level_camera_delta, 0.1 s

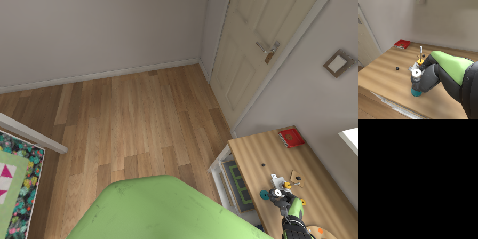R 415 705 45, -15 84 52, 96 0 28, 18, tips 15 24 124, 15 71 125, 6 44 65, -10 41 58. Base. Camera 789, 0 86 51, 100 0 0

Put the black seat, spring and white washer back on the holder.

R518454507500504500485t501514497i502485497m500501498r500500499 B500500500
